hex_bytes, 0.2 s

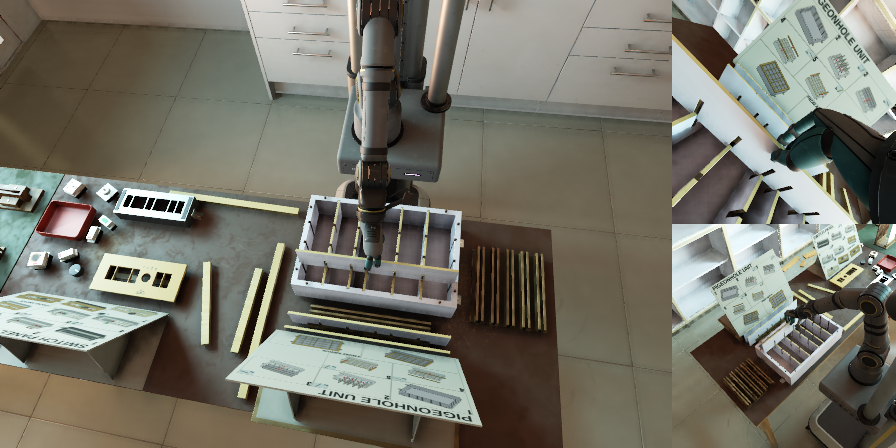R 19 938 395, 1 99 -10, -14 -10 -99, 0, tips 12 34 104, 17 46 106, 0 46 105. Base. Camera 1079, -7 88 47, 100 8 0

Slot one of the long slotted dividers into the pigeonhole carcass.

800800800800800800FFF800800800800800800800800800800800800
